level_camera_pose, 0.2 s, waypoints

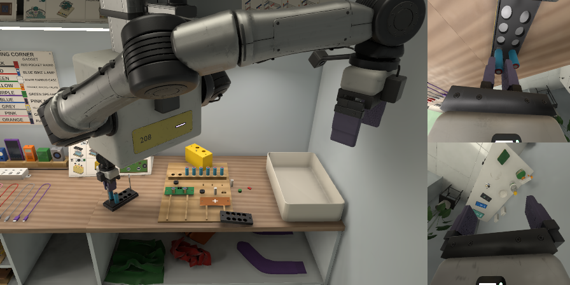R 246 220 482, 0 100 0, 69 0 72, 94. L -450 852 1162, 0 100 0, 80 0 -60, 16. Base. Camera 944, 1 47 88, 100 -2 0
R561555370500600500569500572094 L387713541500600500580500440016 B500500500

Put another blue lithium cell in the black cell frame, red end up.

L388714541500600500580500440000
